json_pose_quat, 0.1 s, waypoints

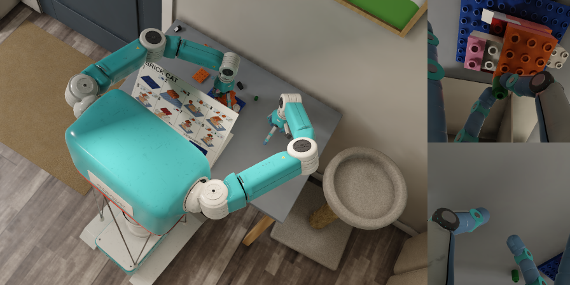R 547 -252 87, 0 -1 -100, -5 100 -1, 29, tips 0 -21 123, 96 0 109, 0 21 123, -96 0 108. L 502 9 110, -3 1 -100, 89 -46 -3, 8, tips 0 11 122, 81 0 120, 0 -11 122, -85 0 117. Base. Camera -337 -390 1732, 37 16 -92, 62 -78 11
{"right": {"position": [0.547, -0.252, 0.087], "rotation": [0.000, -0.025, 1.000, -0.003], "gripper": 0.029, "thumb": [0.000, -0.021, 0.123], "index": [0.096, 0.000, 0.109], "middle": [0.000, 0.021, 0.123], "ring": [-0.096, 0.000, 0.108]}, "left": {"position": [0.502, 0.009, 0.110], "rotation": [0.010, -0.855, -0.519, 0.011], "gripper": 0.008, "thumb": [0.000, 0.011, 0.122], "index": [0.081, 0.000, 0.120], "middle": [0.000, -0.011, 0.122], "ring": [-0.085, 0.000, 0.117]}, "base": [0.000, 0.000, 0.000]}

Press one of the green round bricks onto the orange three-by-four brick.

{"right": {"position": [0.547, -0.253, 0.087], "rotation": [0.003, -0.025, 1.000, -0.003], "gripper": 0.030, "middle": [0.000, 0.022, 0.123]}, "left": {"position": [0.502, 0.009, 0.109], "rotation": [0.012, -0.852, -0.523, 0.009], "gripper": 0.000, "thumb": [0.000, -0.015, 0.100], "index": [0.085, 0.000, 0.117], "middle": [0.000, 0.026, 0.087], "ring": [-0.086, 0.000, 0.117]}, "base": [0.000, 0.000, 0.001]}
